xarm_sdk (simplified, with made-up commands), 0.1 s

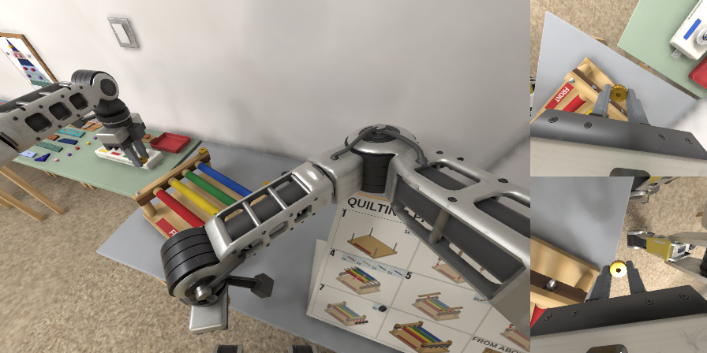R 208 86 86, 0 0 -100, -99 -14 0, 27. L 553 371 165, 0 0 -100, 100 -4 0, 28. Base. Head 0 45. Camera 121 0 523, 71 0 -71, 0 -100 0
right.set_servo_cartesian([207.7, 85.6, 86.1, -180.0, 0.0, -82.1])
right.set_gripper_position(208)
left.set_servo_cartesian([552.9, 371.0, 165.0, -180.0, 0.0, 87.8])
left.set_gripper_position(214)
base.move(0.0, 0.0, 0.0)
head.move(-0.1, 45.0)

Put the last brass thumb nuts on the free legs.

right.set_servo_cartesian([211.6, 88.3, 91.2, -180.0, -0.1, -83.1])
right.set_gripper_position(132)
left.set_servo_cartesian([547.8, 370.7, 166.1, -180.0, 0.0, 89.8])
left.set_gripper_position(0)
